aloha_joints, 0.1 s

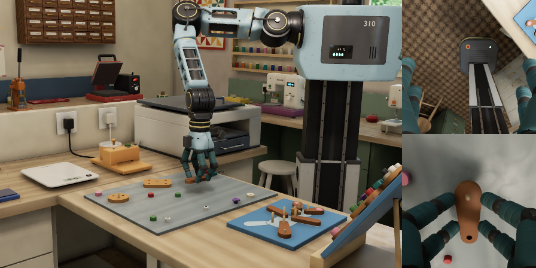R joints 26 99 -72 114 -103 45 161, 278 -459 56, 0 0 -100, 75 66 0, 25, tips 19 -21 131, 19 20 130, -19 18 130, -19 -19 130. L joints 110 39 -83 109 -69 103 -16, 396 112 414, 0 0 -100, 0 -100 0, 112, tips 19 66 131, 19 -66 131, -19 -66 131, -19 66 131. Torso joints 868. Base. Camera 1587 -414 455, -98 -3 -21, -3 100 2
[1.916, 0.686, -1.449, 1.911, -1.197, 1.794, -0.286, 1.00, 0.019, 0.066, 0.131, 0.019, -0.066, 0.131, -0.019, -0.066, 0.131, -0.019, 0.066, 0.131, 0.450, 1.735, -1.253, 1.996, -1.801, 0.788, 2.813, 0.22, 0.019, -0.021, 0.131, 0.019, 0.020, 0.130, -0.019, 0.018, 0.130, -0.019, -0.019, 0.130, 0.868, 0.000, 0.000, 0.000]

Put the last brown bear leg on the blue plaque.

[1.916, 0.684, -1.449, 1.908, -1.198, 1.793, -0.286, 1.00, 0.019, 0.066, 0.131, 0.019, -0.066, 0.131, -0.019, -0.066, 0.131, -0.019, 0.066, 0.131, 0.490, 1.692, -1.157, 2.022, -1.789, 0.929, 2.498, 0.09, 0.019, -0.016, 0.129, 0.019, 0.011, 0.128, -0.019, 0.011, 0.128, -0.019, -0.012, 0.128, 0.868, 0.000, 0.000, 0.000]
